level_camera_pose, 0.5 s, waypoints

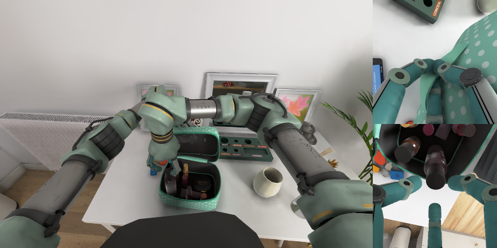R -66 442 283, 0 100 0, -27 0 -96, 38, tips 0 -27 147, 24 13 147, -23 13 146. L 34 482 482, 62 76 -17, 60 -61 -51, 0, tips 0 5 148, 5 -4 148, -9 -7 149. Base. Camera 1390, 0 66 75, 100 0 0
R484610321500600500473500404038t500500500i500500500m500500500 L509621370562576483560439449000t500500500i500500500m500500500 B500500500

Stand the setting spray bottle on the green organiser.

R484618320500600500474500403038 L509621370563576483560439449044t500470479i465521467m536522468
